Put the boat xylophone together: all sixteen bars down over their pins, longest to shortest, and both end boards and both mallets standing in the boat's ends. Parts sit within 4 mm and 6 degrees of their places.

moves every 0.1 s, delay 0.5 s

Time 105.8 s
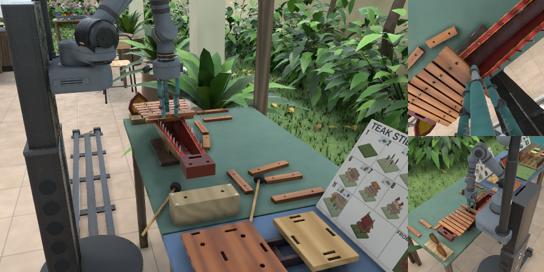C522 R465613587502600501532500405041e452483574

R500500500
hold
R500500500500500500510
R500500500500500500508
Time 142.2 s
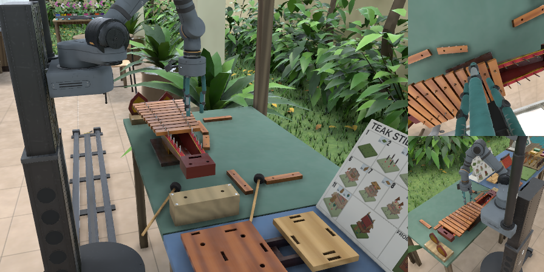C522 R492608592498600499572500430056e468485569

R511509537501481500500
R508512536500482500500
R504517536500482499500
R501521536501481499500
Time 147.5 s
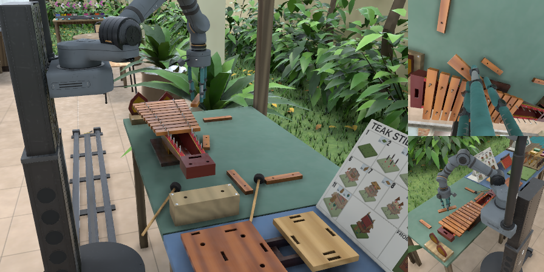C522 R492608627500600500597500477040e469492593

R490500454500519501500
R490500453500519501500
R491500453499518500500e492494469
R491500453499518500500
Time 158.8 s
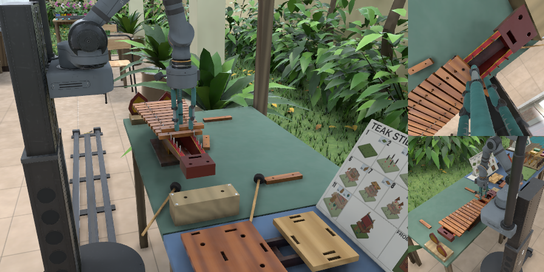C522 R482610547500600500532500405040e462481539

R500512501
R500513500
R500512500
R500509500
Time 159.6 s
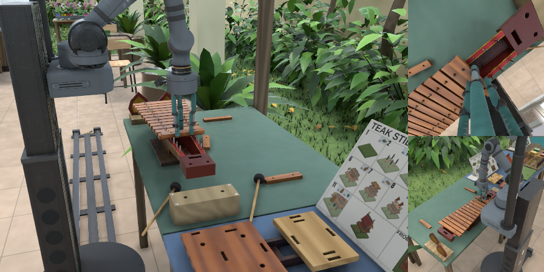C522 R482616547501600500532500405040e466486541

R500500500500499500510
R500500500500499500508
R500500500500500500500
hold
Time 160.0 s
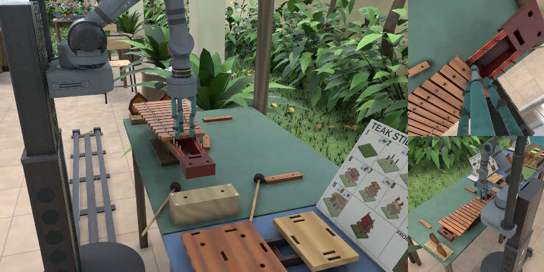C522 R482617547501600500532500405040e467487541

R500497500
R500491500
R502486508500500500507
R505483522
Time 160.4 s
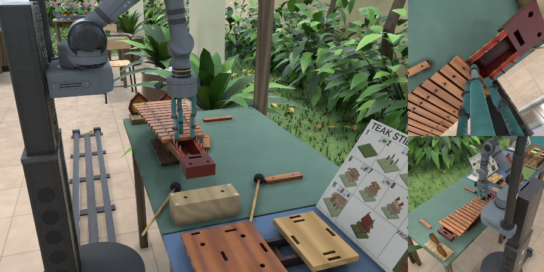C522 R482617547501600500533500406049e467487541

R508486536
R510491547
R511495552
R511496553
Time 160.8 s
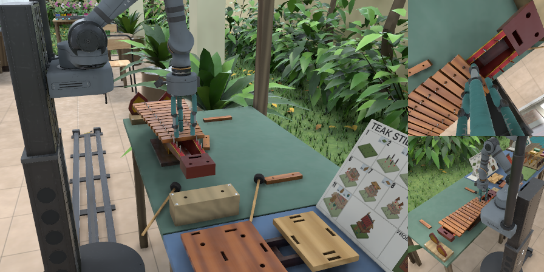C522 R483614548501600501533500405049e465484541

R511497552
R511496552
R512497552e505508531
R512498553e505512531
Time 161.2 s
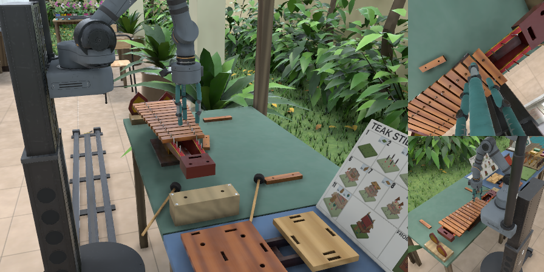C522 R486609567501600500533500405056e464482553

R511501553
R511504552
R511507552
R511510551
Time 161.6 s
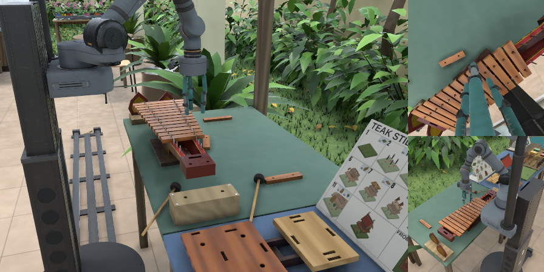C522 R491607593500600500532500405056e467484568

R511514550
R511518549
R511520549
R511521548500500499500
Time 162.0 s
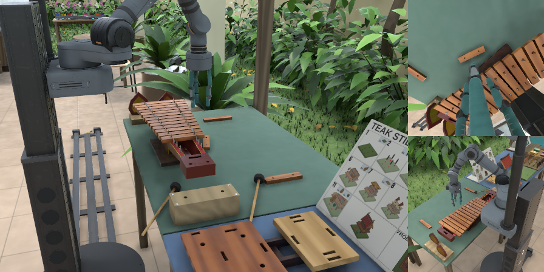C522 R495610616500600500533500406056e470491583

R511522548
R510523548
R511522547
R511522547
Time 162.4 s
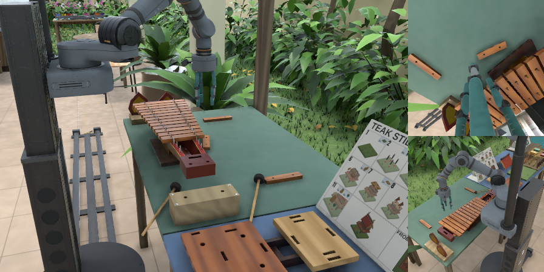C522 R499617637500600500533500405056e474502600

R511521546
R510520543501500499500
R508516534
R506510522
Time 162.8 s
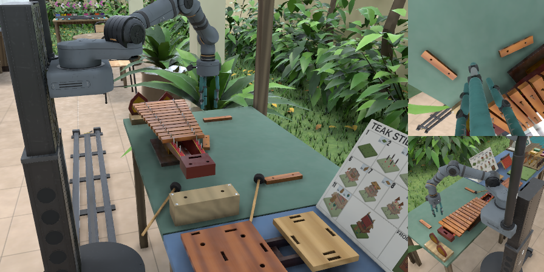C522 R503626656500600499533499405056e477517617

R505505511
R503502504
hold
hold
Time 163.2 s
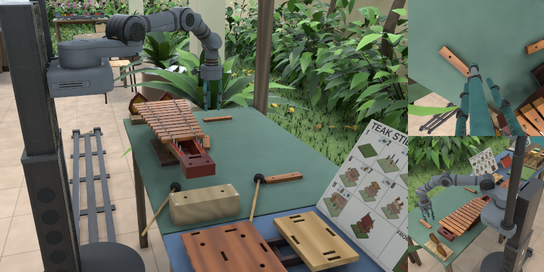C522 R506635675499600499533499405056e476534631

hold
R501506500
R501513500500501500500
R502522500
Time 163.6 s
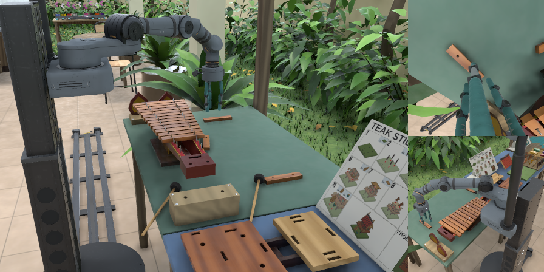C522 R507636677500600500533500405056e475537633

R502526500
R502523499
R501516500
hold
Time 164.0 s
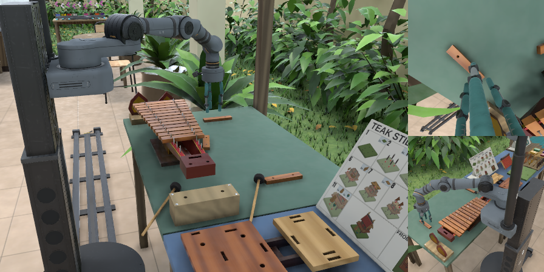C522 R507638677500600500532500405056e475540634

R500502501
hold
R500500500500501500474
hold
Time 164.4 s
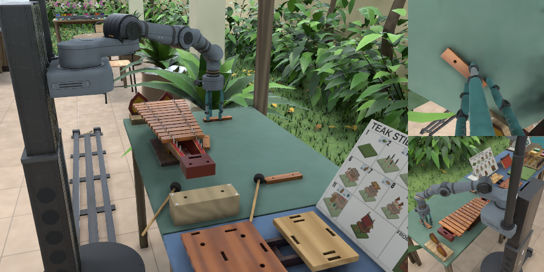C522 R508648676500600500532500405056e474549634

R500500500
hold
hold
hold
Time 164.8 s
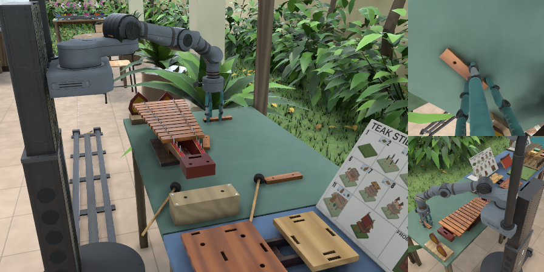C522 R508648677500600500531500405055e474550635

hold
hold
hold
hold
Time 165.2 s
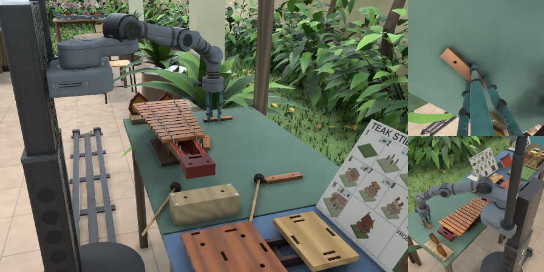C522 R508648677500600500531500405042e474550635

R500494500
R500486500
R500473498
R499463493e505461488
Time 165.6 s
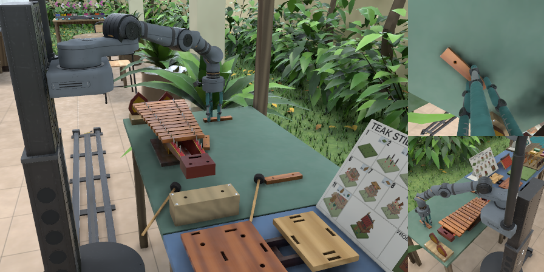C522 R508648677500600500531500405041e474550635

R496459482
R493461469500500501500
R490466460
R489472454
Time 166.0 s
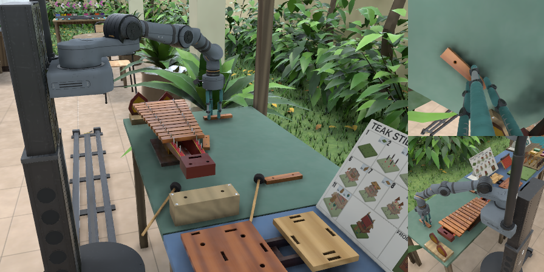C522 R508642677501600500531500405041e475543634

R489476452
R489477452499499502500
R488477452
R488478452499500501500
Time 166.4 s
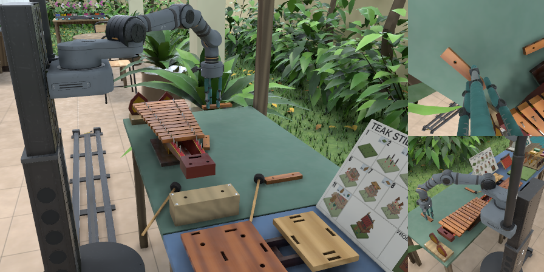C522 R505624662501600501531501405041e477522622

R489481450
R489485449
R488488449
R488491448e491483462
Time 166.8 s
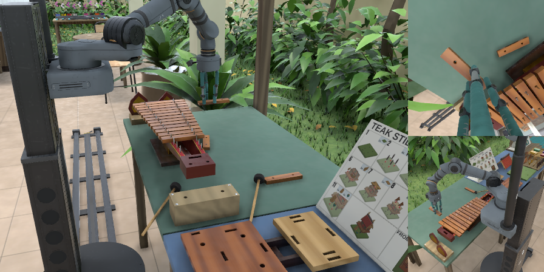C522 R501614642501600501532501405041e475505606

R488494448
R488497448
R488499448
R488500448499499501500
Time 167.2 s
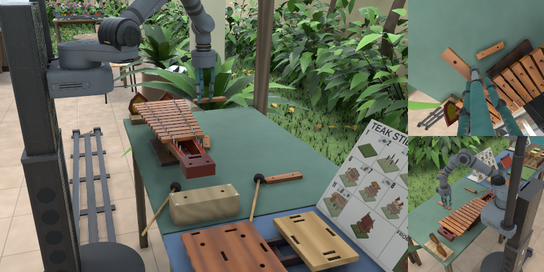C522 R497608623501600501532501405041e471493589

R488500448
R488500448
R488500448
R488500448
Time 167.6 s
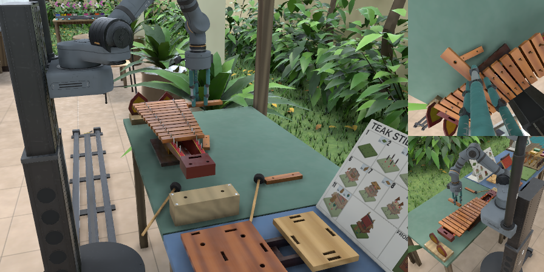C522 R492607600501600501532500405041e467486573

R488500448
R488500448
R488500448
R489501448e491498465
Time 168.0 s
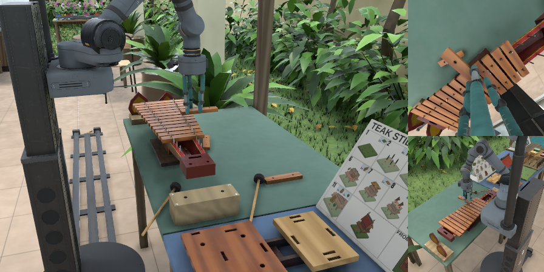C522 R488607577500600500533500405041e464482558

R489502452500500500500e490501466
R490503459
R494507474
R498510489
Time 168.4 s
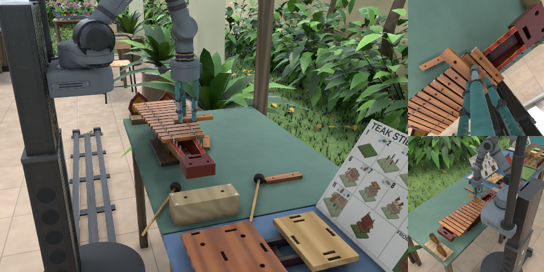C522 R483607554500600500532500405041e461479543

R500507498
R500502500
hold
hold
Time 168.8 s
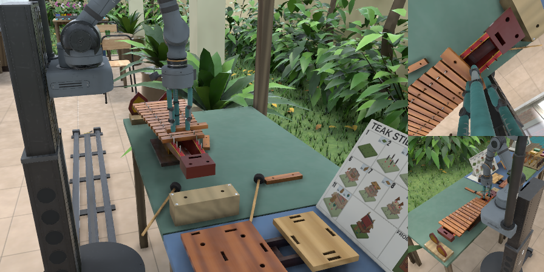C522 R479609537500600501532501405041e458480531

R499504501
R498508501499500501500
R498511500
R500512500
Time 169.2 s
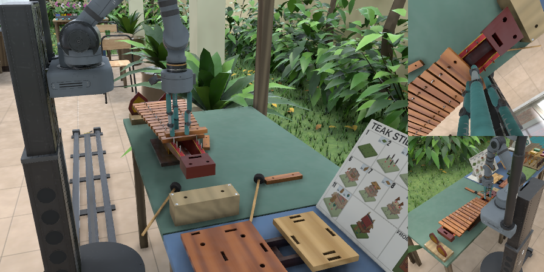C522 R479610536500600500532500405041e459481531

R500511500
R500508500
R500504500
hold
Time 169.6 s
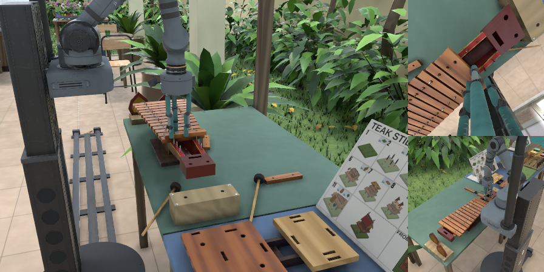C522 R479613537499600499532500405041e462483532

R500500500
hold
R500500500500500500510
R500500500500500500508
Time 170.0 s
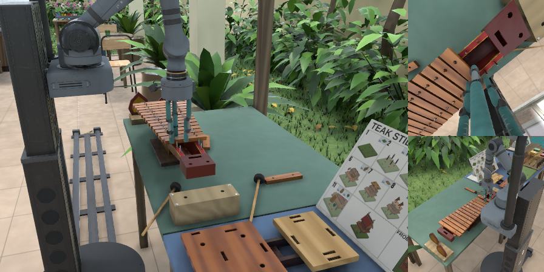C522 R479617537499600499532500405041e464486533

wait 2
R500499500
R500494500
R503488499500500500507
R515484498
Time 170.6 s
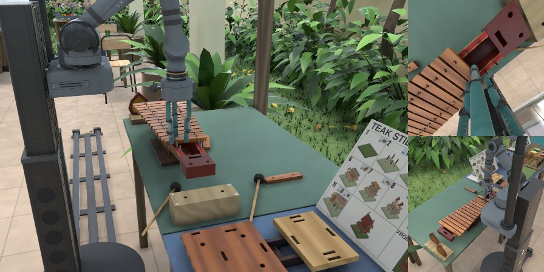C522 R479617537499600499532500405049e464486533

R530482496500499499500
R543486494501500499500
R550492493501500499500
R554497492500500498500
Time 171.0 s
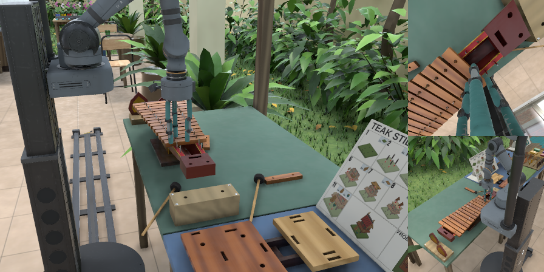C522 R479615537499600500532500405049e463484532

R554499492
R553504492500500498500
R553509492500500497500
R552515492500500497500
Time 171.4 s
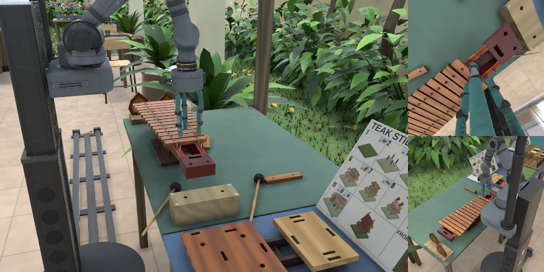C522 R493609535500600501532501405056e467483529

R550519493500500497500
R548525494500500497500
R546529494500500497500
R545531494500501497500
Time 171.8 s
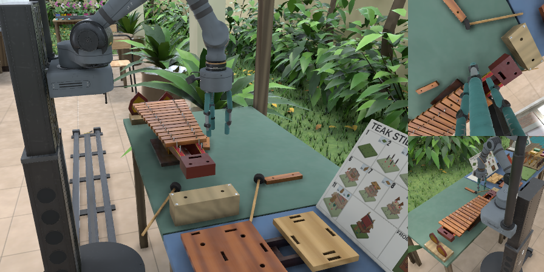C522 R516609532502600502533501406056e479491528

R544532494500501497500
R541530494500500497500
R536527495500500497500
R527519496
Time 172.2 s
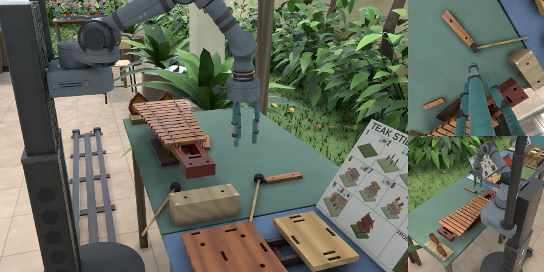C522 R540620529504600502533501406056e493507528

R517512498
R508506499
hold
hold
